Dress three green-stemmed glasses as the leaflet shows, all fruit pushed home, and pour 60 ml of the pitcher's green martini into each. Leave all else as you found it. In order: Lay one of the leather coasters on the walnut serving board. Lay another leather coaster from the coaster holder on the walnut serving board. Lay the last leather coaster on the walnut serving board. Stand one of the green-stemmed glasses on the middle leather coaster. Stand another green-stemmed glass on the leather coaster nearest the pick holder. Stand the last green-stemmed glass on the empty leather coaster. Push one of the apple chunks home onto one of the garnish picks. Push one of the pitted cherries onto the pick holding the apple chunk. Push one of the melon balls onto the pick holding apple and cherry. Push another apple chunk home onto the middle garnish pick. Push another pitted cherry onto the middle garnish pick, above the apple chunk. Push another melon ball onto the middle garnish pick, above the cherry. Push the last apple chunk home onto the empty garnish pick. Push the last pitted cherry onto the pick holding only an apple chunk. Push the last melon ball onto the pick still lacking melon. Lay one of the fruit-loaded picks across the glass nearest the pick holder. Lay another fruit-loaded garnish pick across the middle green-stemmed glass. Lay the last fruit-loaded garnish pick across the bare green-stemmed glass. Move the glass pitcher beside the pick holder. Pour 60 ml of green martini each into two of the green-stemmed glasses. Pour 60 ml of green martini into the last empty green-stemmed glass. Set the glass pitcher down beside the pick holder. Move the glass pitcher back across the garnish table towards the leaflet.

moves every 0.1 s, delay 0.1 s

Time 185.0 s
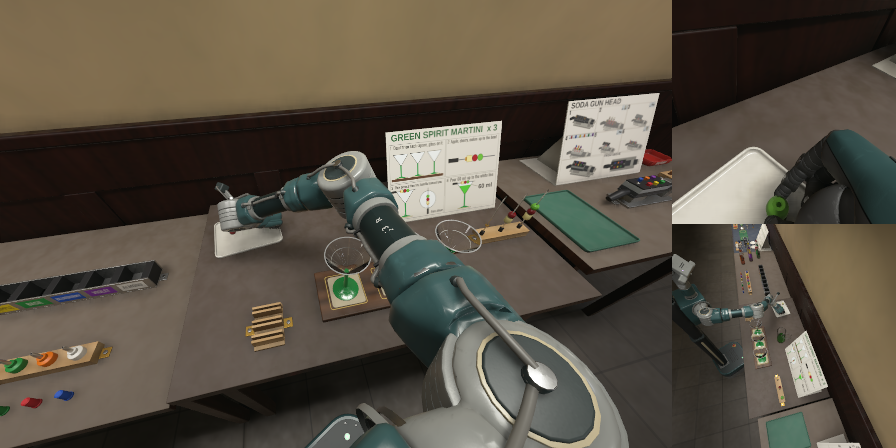C546 R442642387471591531574500568005t515533624i516561626m507544567r490540559l479540554e509564334 E462546

R513465498500501500500m500500497r500501498l500501498e517476506
R525464496
R538466496500502500500
R544466496500503500500m500501499r500501499l500501499
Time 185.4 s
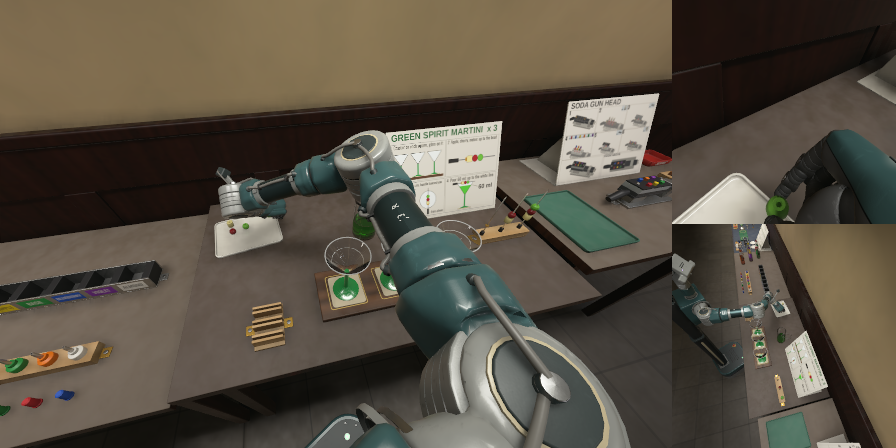C546 R449629387471591531574500567005t515532624i516561626m507544564r490541557l478541552e516555337 E462546

R547467495500503500500
R547468495500502500500e547481500
R548468495500502499500r500501499e549480496
R548468495500503499500
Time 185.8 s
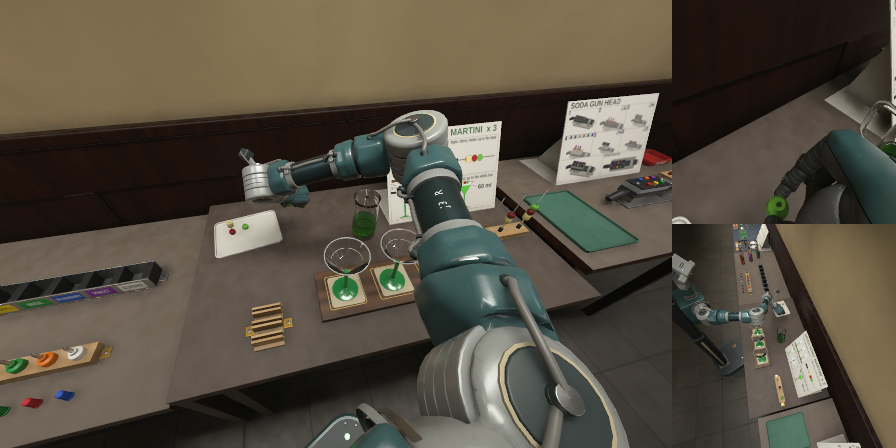C546 R468616386472590533577500564006t515533624i516561626m507545563r490542556l478542551e536548338 E462546

R548468495500503499500
R547468496500503500500
R547469495499503500500
R548469495499503500500
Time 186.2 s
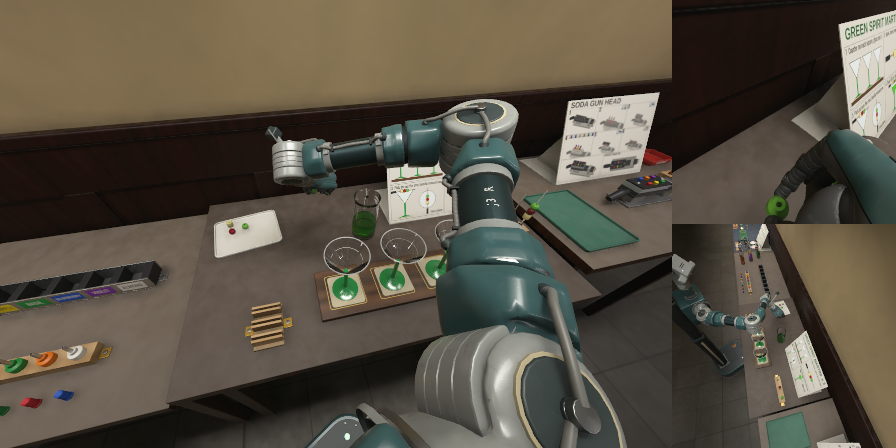C546 R487603384474590534579500561006t515533624i516561626m507545563r490542556l478542551e556542334 E462546

R548470495500503499500e546498480
R549472495500503499500
R549476495500503500500
R551479495500503500500
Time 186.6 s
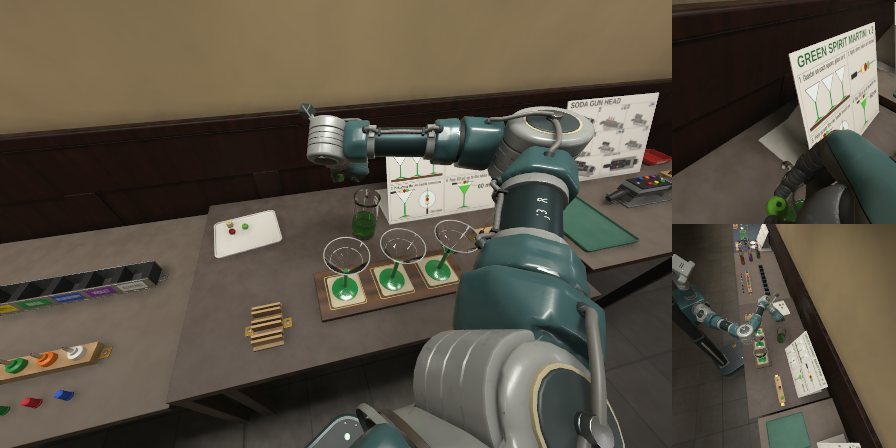C546 R507591383475591534582500558006t515533624i516561626m507545563r490542556l478542551e574542327 E462546

R552482495500503500500
R552484495500503499500t503513496r499501500
R553488495
R554491494500503500500
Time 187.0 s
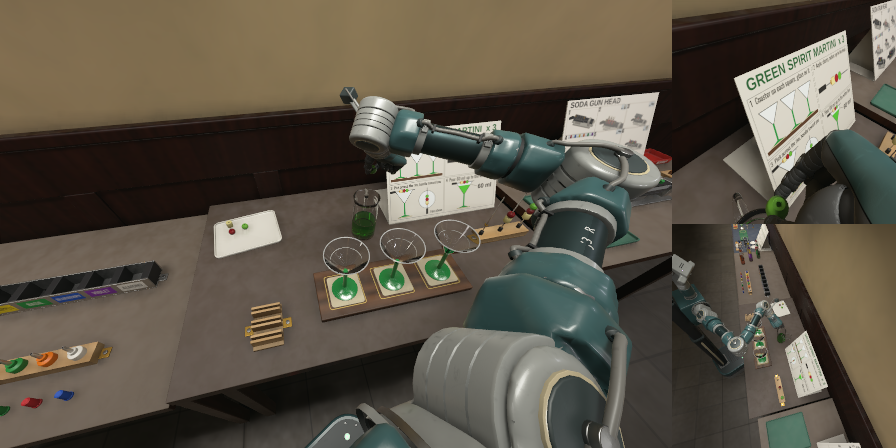C546 R529584382477591535584500555006t515533624i516561626m507545563r490543556l478542551e590548316 E462546

R555494494501503500500
R555497494501503500500
R556499495500503499500e521530465
R556499494500503499500e517529466
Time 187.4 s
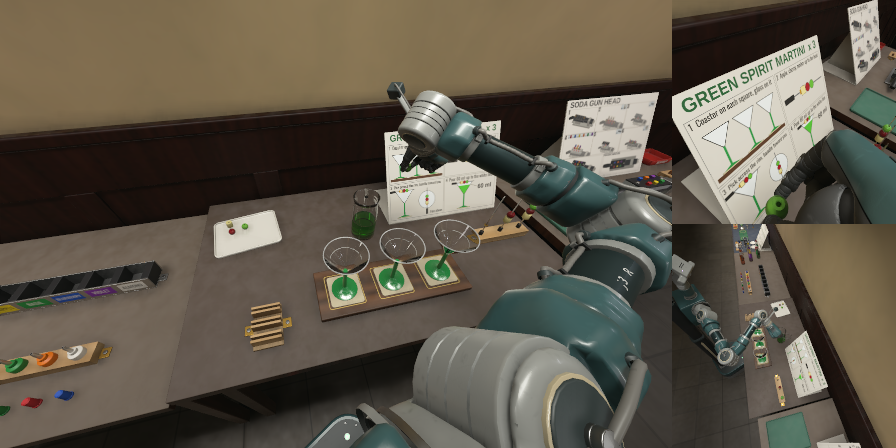C546 R551582380478591536586501552006t516532624i516561626m507545563r489543556l478542551e602559302 E462546

R556500494500503500500
R557500494500503500500
R557499495500503500500
R556499495501503499500
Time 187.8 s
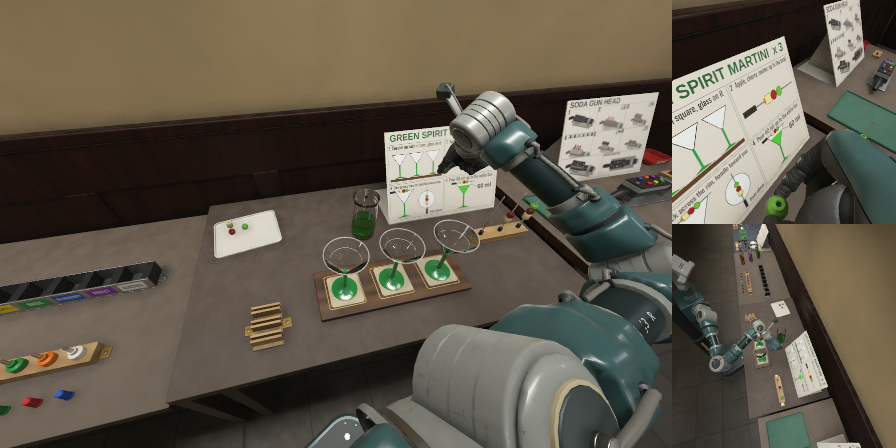C546 R575582379479591536588501548006t516533624i516561626m507545563r489543556l478542551e608569288 E462546

R556500494501503499500e505517475
R556500494500503500500e503515479
R556500495500503500500e502512482
R556500495500503500500e502507485
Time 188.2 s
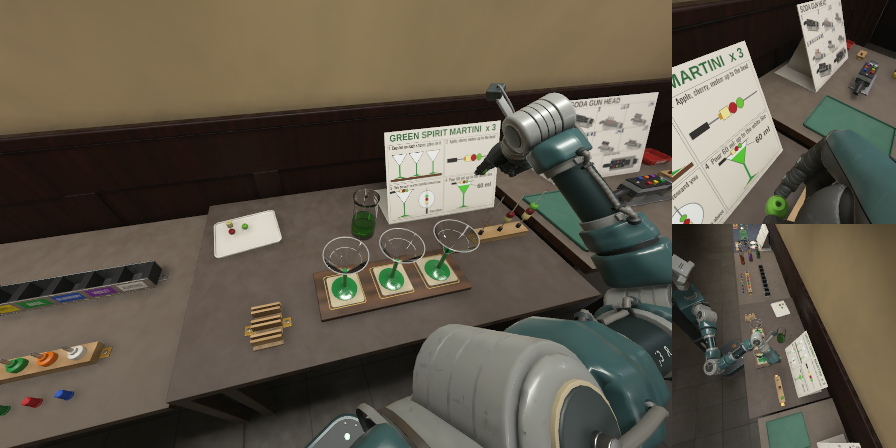C546 R598582377480591537589501545006t516533624i516561626m507545563r489543556l478542551e611576278 E462546

R555502494500503499500e502506487
R553504495501503499500
R551508495501503499500
R547513496500503500500
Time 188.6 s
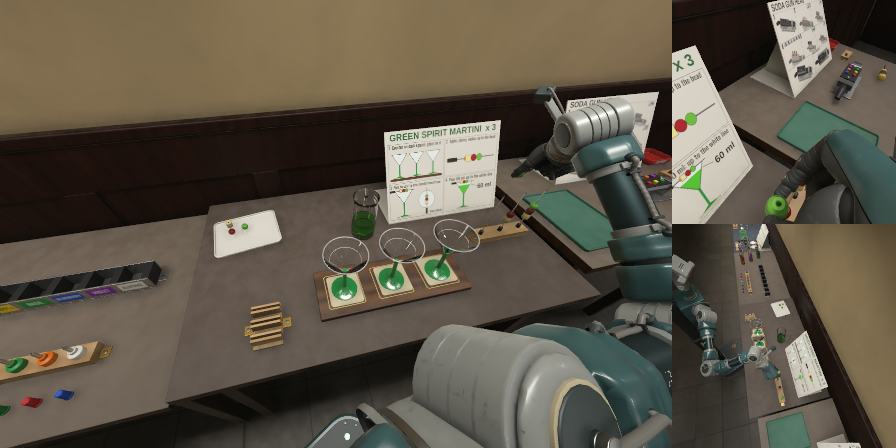C546 R621584376482591538591500542006t516533624i516561626m507545563r489543556l478542551e611578272 E462546

R535519496500503500500
R522523498
R509516499
R502506499
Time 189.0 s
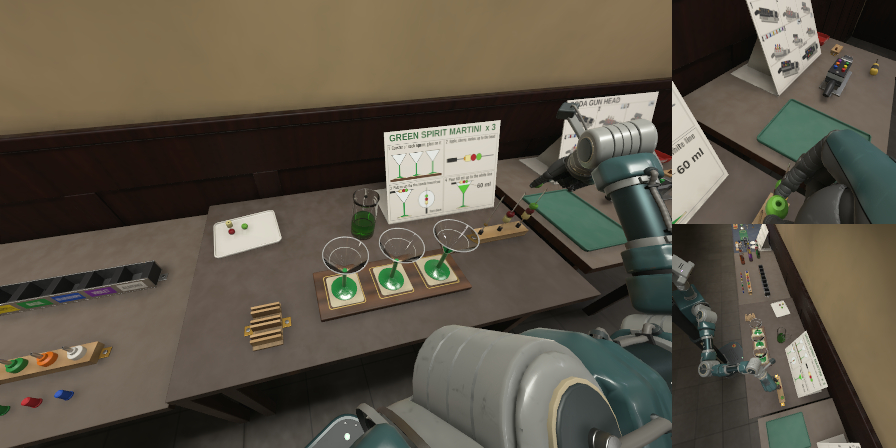C546 R634592374483591538592501539006t516533624i516561626m507545563r489543556l478542551e612579269 E462546

Re498503503
hold
hold
R497503504
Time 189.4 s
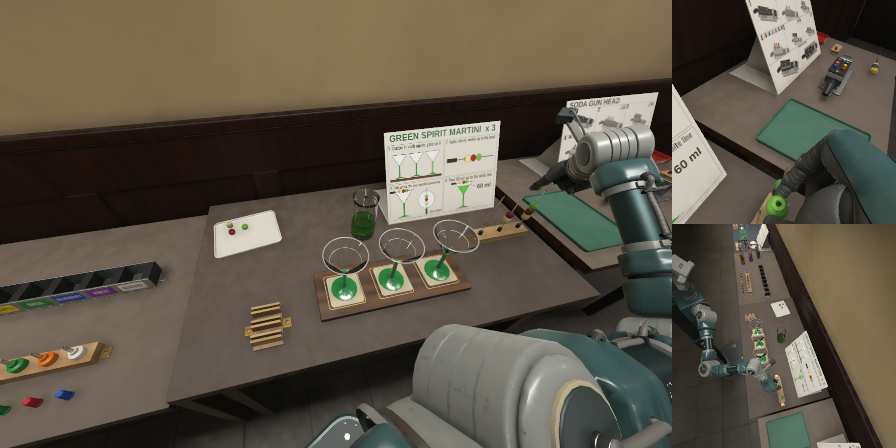C546 R635593374483591539592501539006t516533624i516561626m507545563r489543556l478542551e611581268 E462546

R496505507
R496507509
R497508507
R499509505
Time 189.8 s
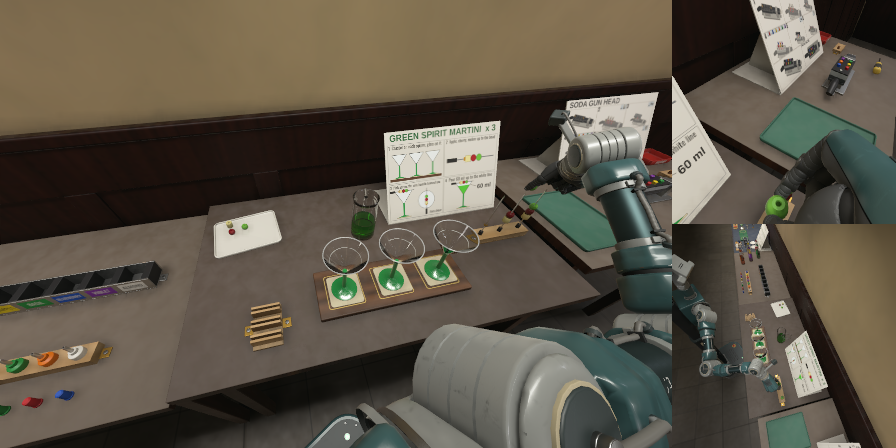C546 R634595377483591538592501539006t516533624i516561626m507545563r489543556l478542551e611581270 E462546

R501509503
R502508501
R502508501
hold
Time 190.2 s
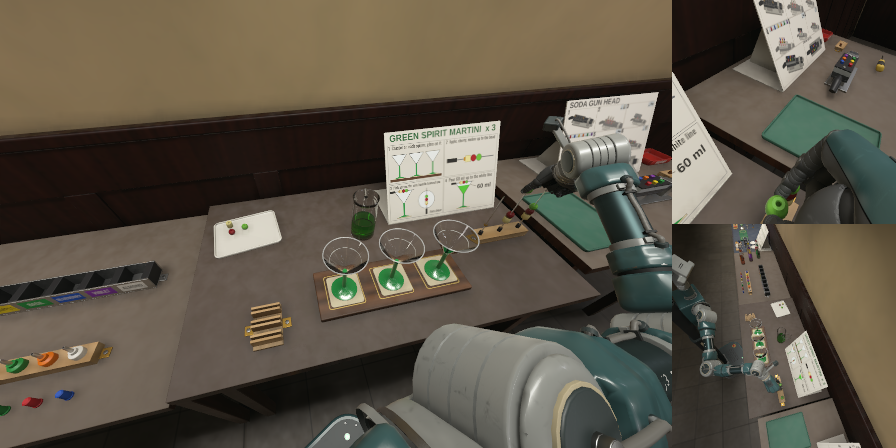C546 R635599378483591538592501539006t516533624i516561626m507545563r489543556l478542551e611581270 E462546

hold
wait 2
R499500499
hold
R498501499
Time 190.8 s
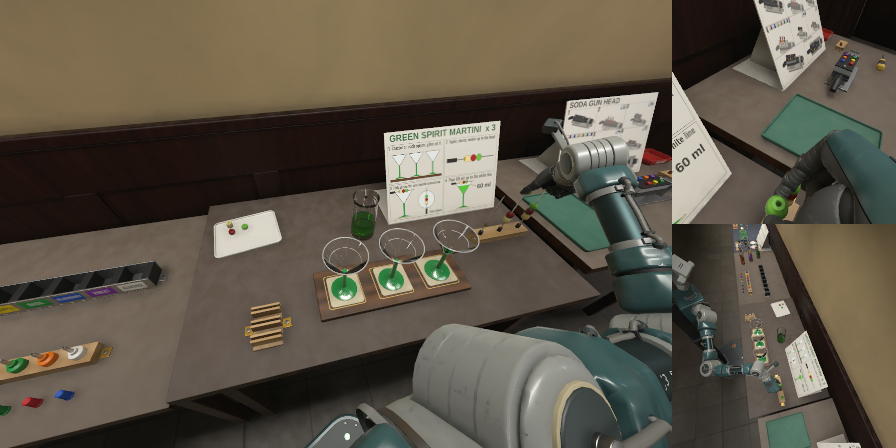C546 R635600379483591539592501539006t516533624i516561626m507545563r489543556l478542551e611581270 E462546

R498500499
hold
hold
hold
Rt502520493i503478491m500500501
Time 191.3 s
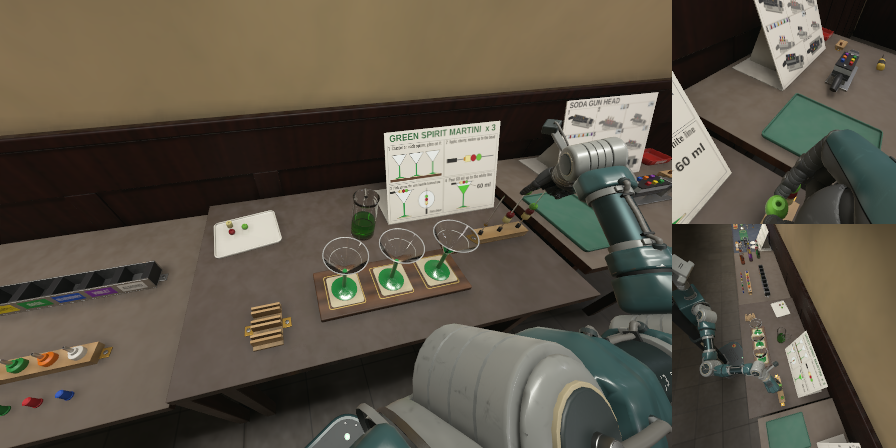C546 R635600379483591539592501539006t516533624i516561626m507545563r489543556l478542551e611581270 E462546

R499503500t503530487i505469485
R497518499t503531487i506469485
R496535498m500500499e497512495
R498545498499501500500e496515494
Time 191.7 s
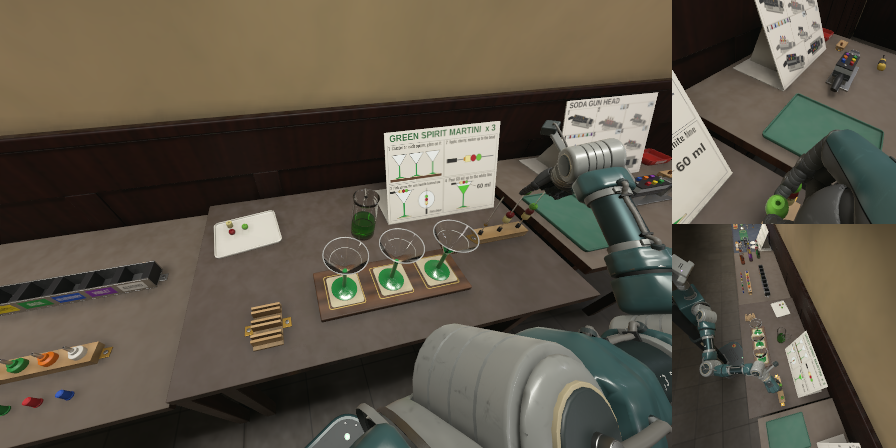C546 R635601379483590539592500539004t517533624i516561625m507545564r489543556l478542551e611582270 E462546

R499535501
R498522499
R498512498
R499508499
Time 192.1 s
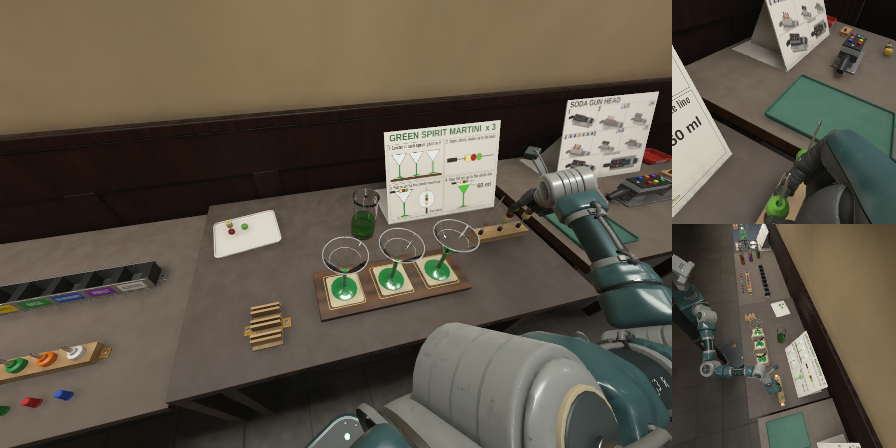C546 R634616378483591539592501538005t514533624i516560625m507545563r489543556l478542551e609586267 E462546

R499508500t505531486
R500510499
R500512499
hold
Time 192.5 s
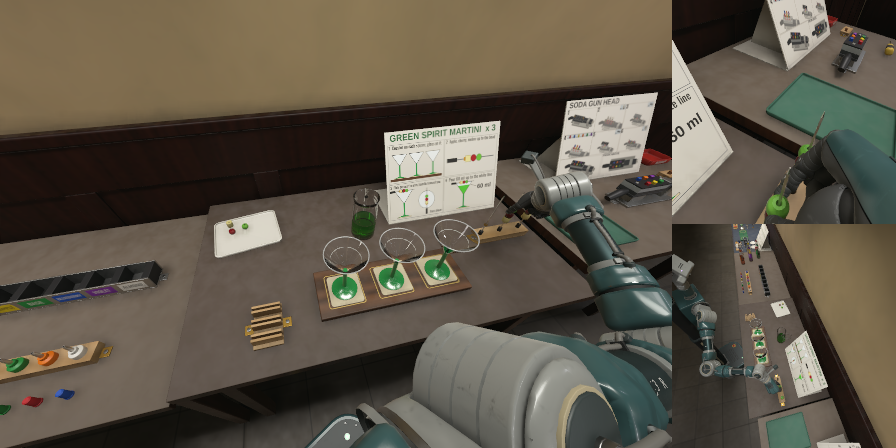C546 R634618379484590540592500539004t515533624i516560625m507545563r489543556l478542551e610586268 E462546

hold
hold
R500507498t502524491i503476490
R499504498t500508498i501491498
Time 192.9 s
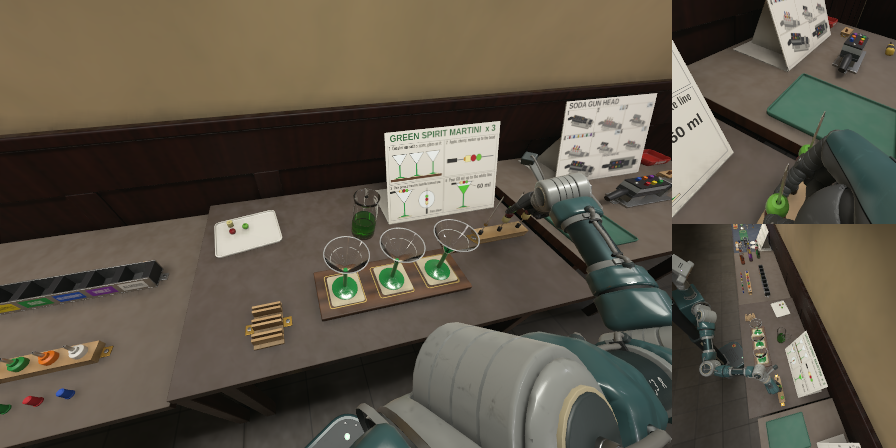C546 R635618380484590540592499539004t516533624i517561625m507545563r489543556l478542551e610587268 E462546

R499501499t499500500i499500500
R499498499t499499500i497501500
Rt499498500i499502500
R498498499i499502499
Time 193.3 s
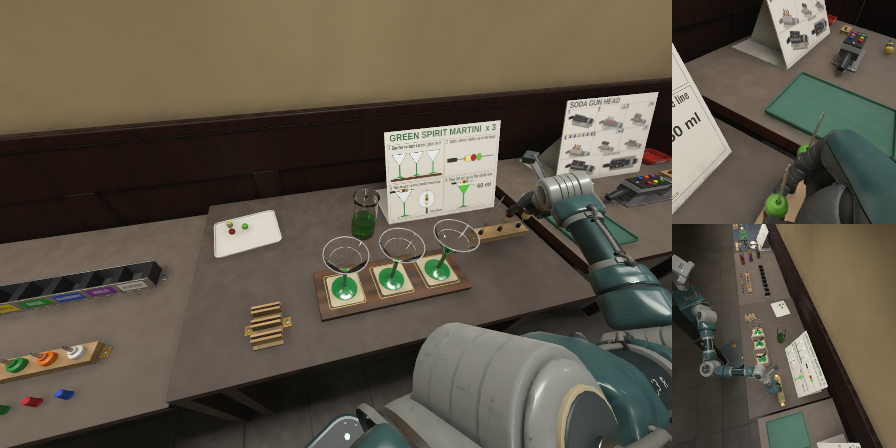C546 R634618379483591539592500539008t516531624i517563626m507545563r489543556l478542551e610586267 E462546

Rt500494499i499505499m500500502r500499501l500499501
Rt500494500i499506500m500499506r500500503l500500503
Ri499504500r500499504l500499504
Rm500500506l501498506
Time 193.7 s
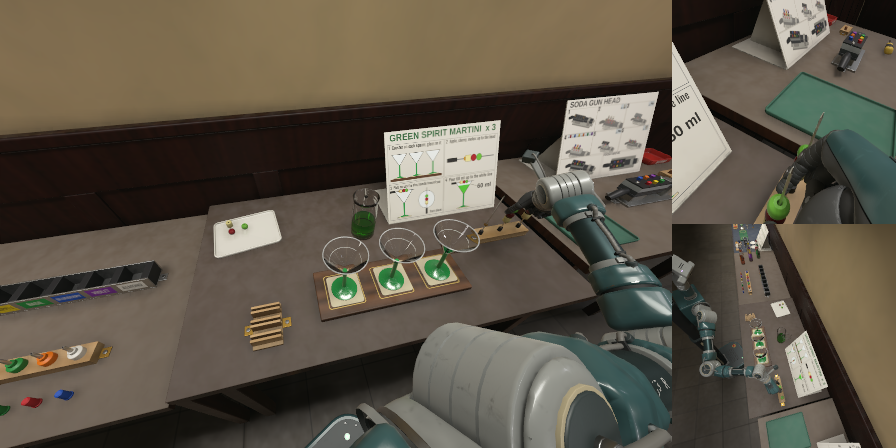C546 R634618378483591539592500538015t516526624i516568625m507544566r490543558l478542553e610586267 E462546

Rt499499500i499500500m499500506r500498506
Rl501500502
Rr500499504l501500502
Rm500500502
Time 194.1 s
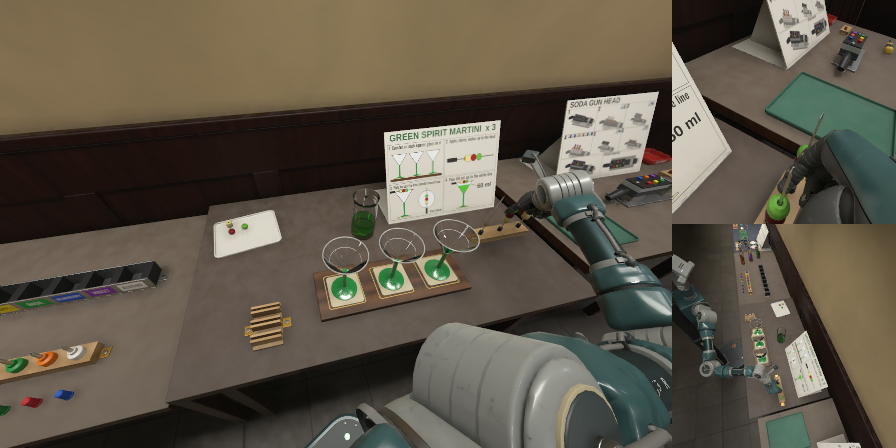C546 R634618378483591539592500538017t515525624i515569626m506543573r490540565l478540558e610586267 E462546

R499499500r500500502
Rl500499501
R499492499
R499479498
R499463496e502493504
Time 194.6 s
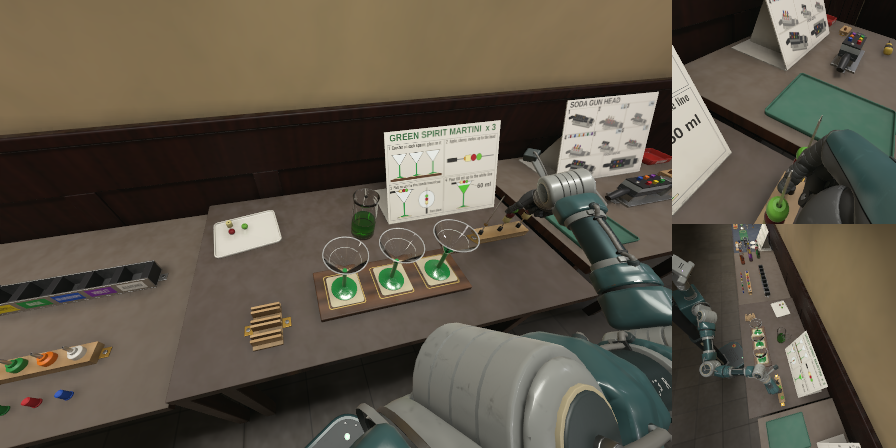C546 R634616378483591539592501538017t515525624i515569626m506543574r490540566l478539560e610585267 E462546

R500452493500499500500e503489505
R494448493500496500500t500499500i500501500e503489505
R482452496500491500500e503488506
R468463500500489500500e501493506
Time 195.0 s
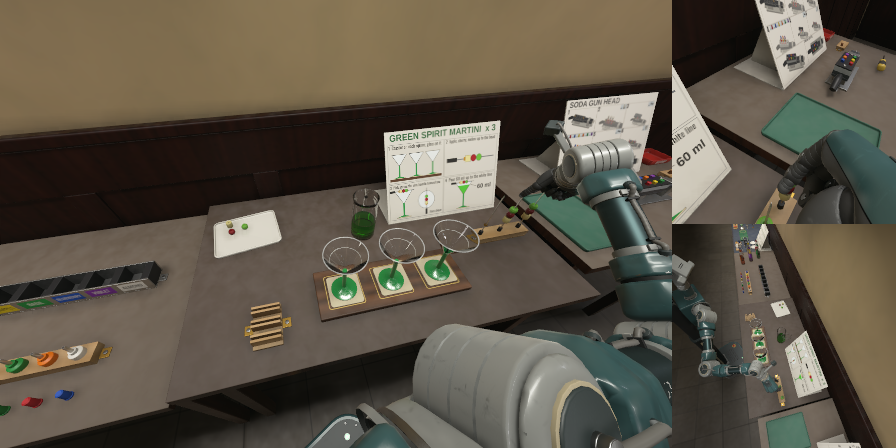C546 R633597376482591538591500542018t515524624i515570626m506543574r490540566l478539560e611582268 E462546

R456477502500488500500e500496506
R448488503500489500500e500498504
R444494503500490500500e499500506
R442496503500490500500
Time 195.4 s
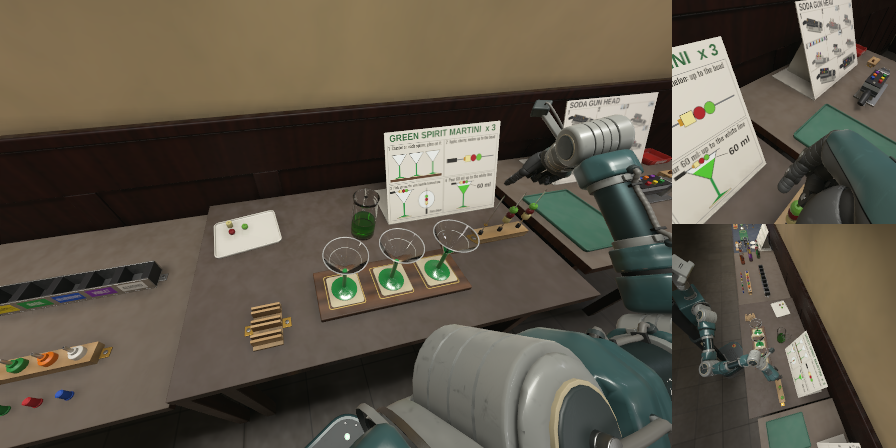C546 R615588377476591535583500556018t515524624i515570626m506543574r490540566l478539560e611580269 E462546

R442498503500490500500
R442499503500490500500
R442499504500491500500e498495515
R441499503500491501500e497494518
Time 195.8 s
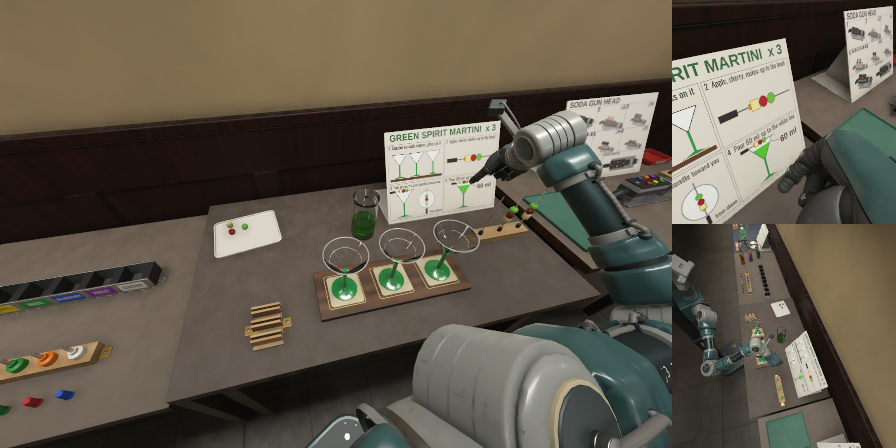C546 R591588378472591532575500566018t515524624i515570626m506543574r490540566l478539560e611579273 E462546

R441499503500491501500e497492519
R442500503499490500500e497488521
R442499503500490500500e495487524
R442499503500491500500e494485526
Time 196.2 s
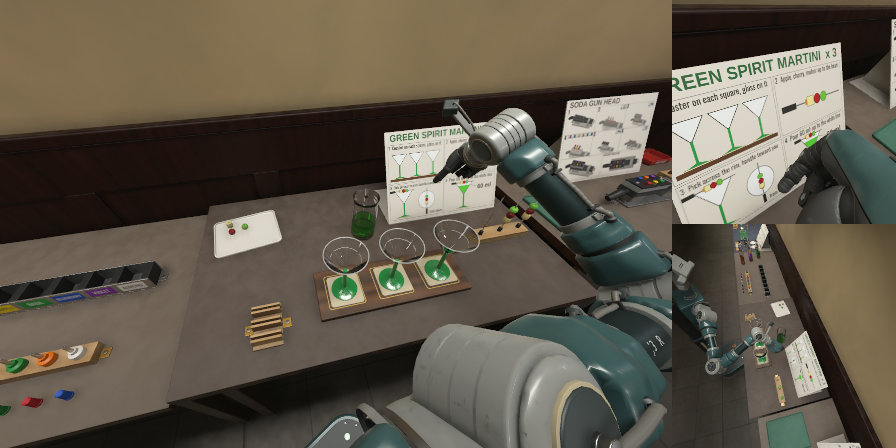C546 R568588379468591527565500576018t515524624i515570626m506543574r490540566l478539560e610575280 E462546

R441499503500491500500e493484527
R441499503500491500500
R442499502500491501500
R442499502500491501500
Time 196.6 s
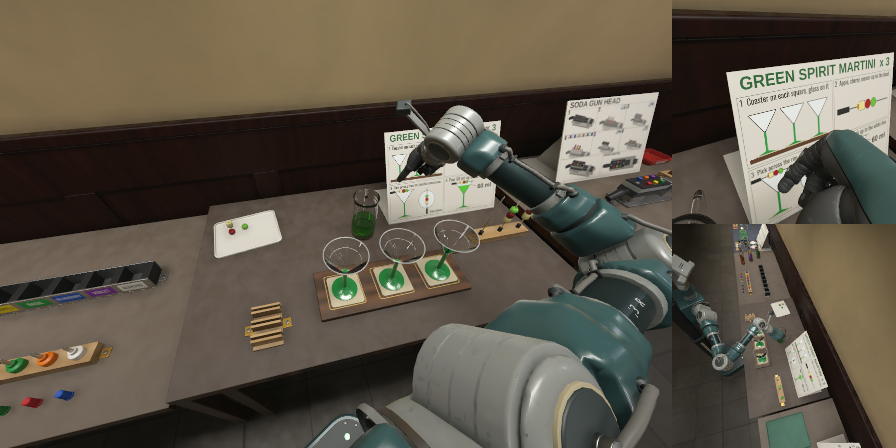C546 R544588380465591523556500583018t515524624i515570626m506543574r490540566l478539560e607568292 E462546

R442500502500491500500
R442501502500491500500
R443504502500492500500
R444506502500493501500
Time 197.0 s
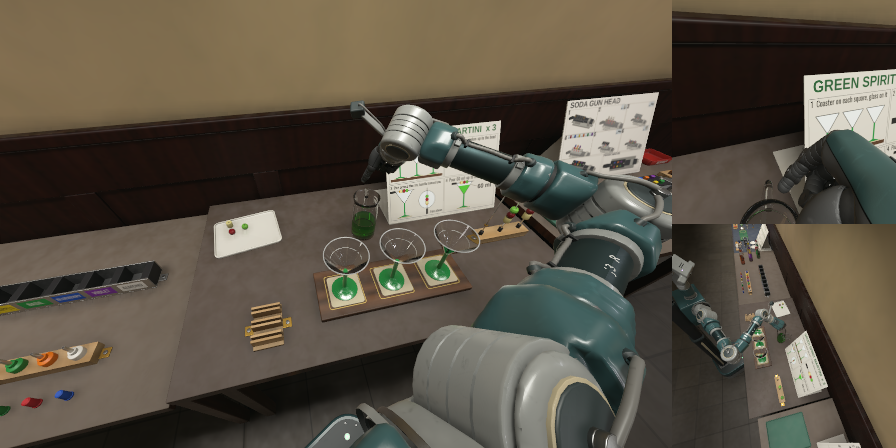C546 R520588381462591518545500589018t515524624i515570626m506543574r490540566l478539560e599556306 E462546

R444509502500494501500
R444510501501495500500e465475530
R445512501501496500500
R445514502501496500500
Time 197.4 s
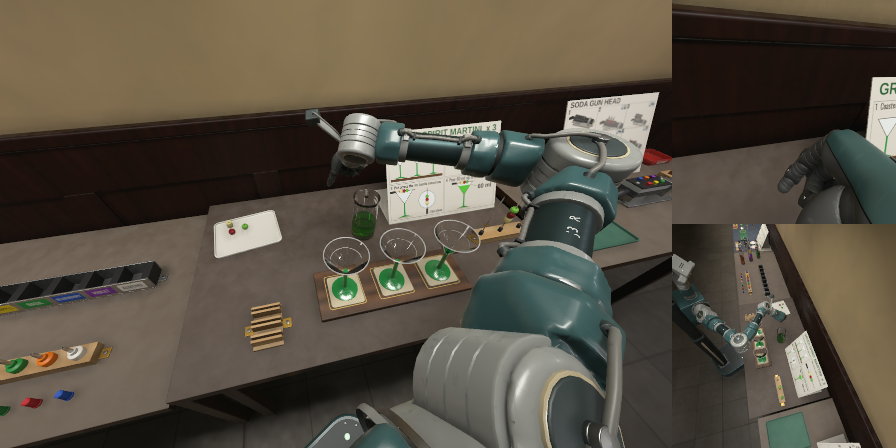C546 R497593382461591515537500593018t515524624i515570626m506543574r490540566l478539560e586546319 E462546

R446518502500497501500
R447520501500498501500
R447521500e449493521
R447522501500499500500e445497519
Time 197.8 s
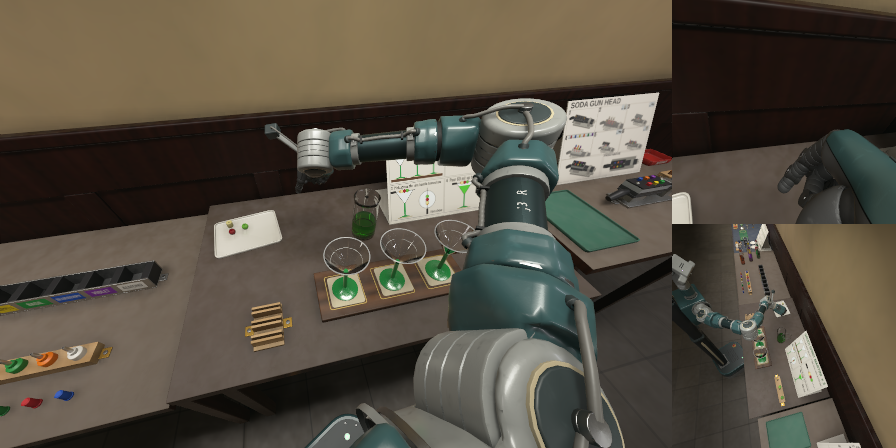C546 R475600383460591514534501594018t515524624i515570626m506543574r490540566l478539560e567540330 E462546

R447522501e444502516
R448523501501499500500e446506512
R447522501501498500500
R447522501
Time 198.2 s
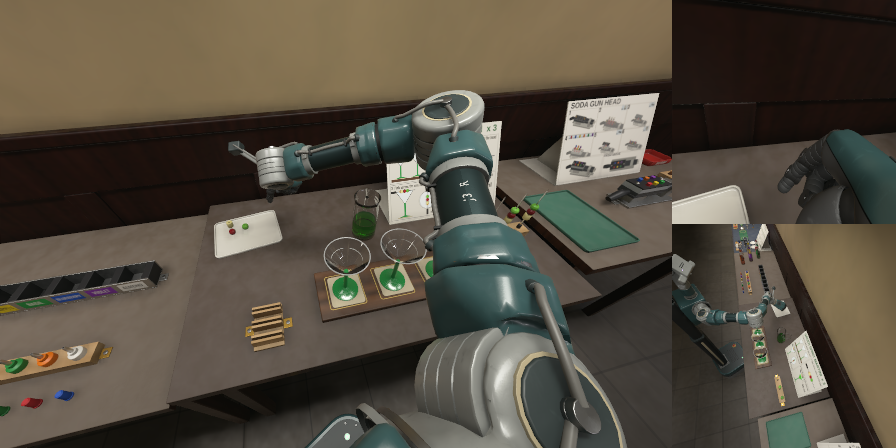C546 R454610384460591513533500595018t515524624i515570626m506543574r490540566l478539560e545540336 E462546

R447522501
R448523501500499501500e445516498
R448523501
R451520501501499500500
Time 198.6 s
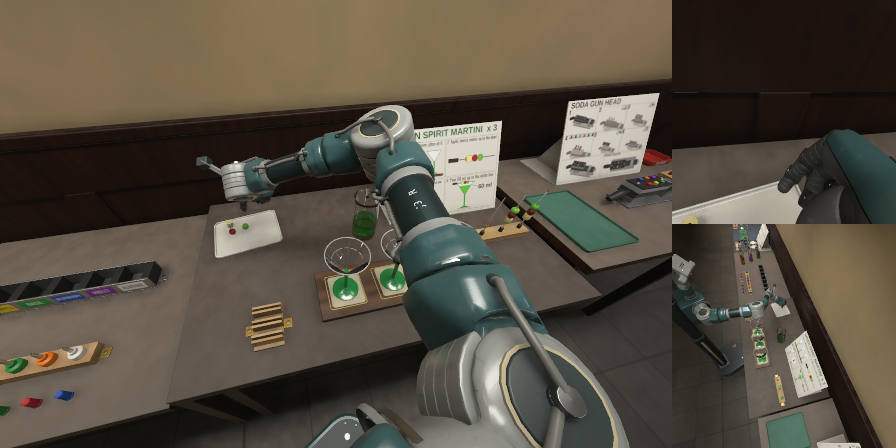C546 R432620385460591512531501595018t515524624i515570626m506543574r490540566l478539560e522546337 E462546

R457518500501499500500
R470512500
R486506500
hold
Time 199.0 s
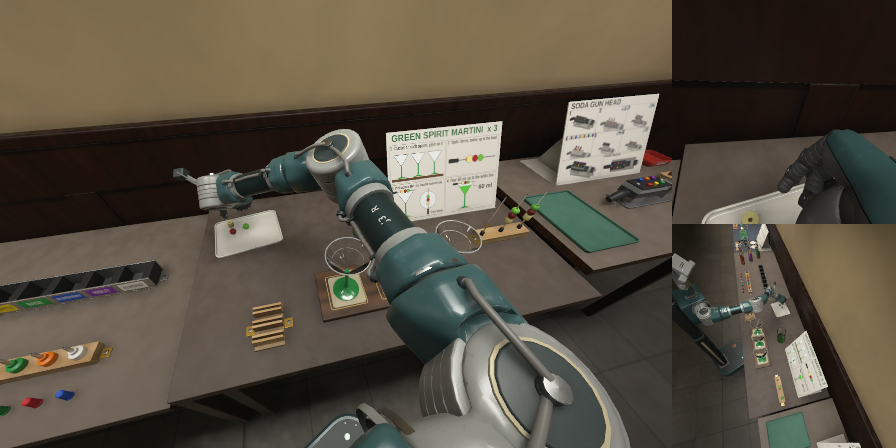C546 R417627386460591512530500595018t515524624i515570626m506543574r490540566l478539560e505553333 E462546

hold
hold
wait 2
R501499499
hold
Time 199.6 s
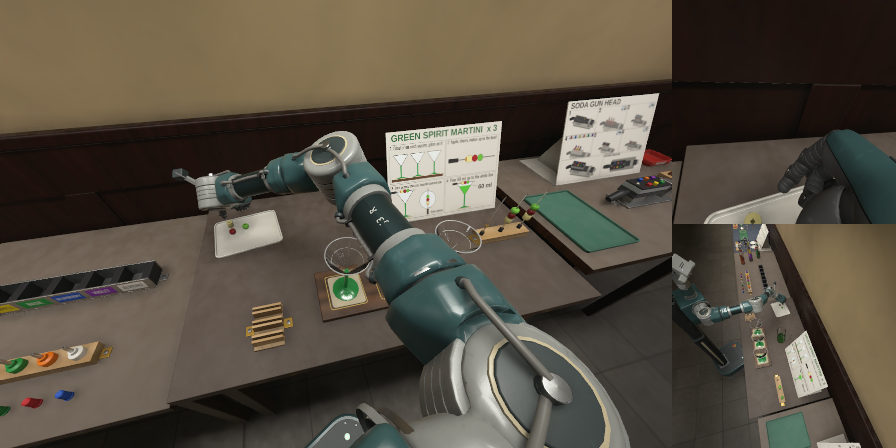C546 R416627386459591512530500595018t515524624i515570626m506543574r490540566l478539560e503554333 E462546

hold
hold
R497510499
R494522501
R491530501e482520491
